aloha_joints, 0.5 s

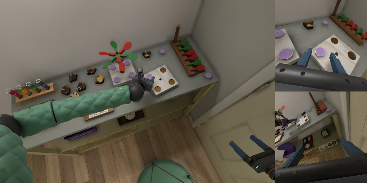R joints -49 -6 16 141 53 -47 143, 339 -265 989, 80 32 -50, 21 -94 -26, 110. L joints 48 49 -90 110 -3 -42 -104, 715 133 932, 73 -34 -60, -42 -91 0, 55. Torso joints 945. Base. Camera 280 160 1696, 41 4 -91, -2 -100 -5
[0.844, 0.848, -1.571, 1.924, -0.061, -0.731, -1.812, 0.50, -0.858, -0.098, 0.287, 2.456, 0.932, -0.820, 2.500, 1.00, 0.945, 0.000, 0.000, 0.000]

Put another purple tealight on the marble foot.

[0.709, 0.991, -1.558, 2.075, -0.246, -0.809, -1.678, 0.50, -0.856, -0.097, 0.289, 2.455, 0.931, -0.823, 2.503, 1.00, 0.944, 0.000, 0.000, 0.000]
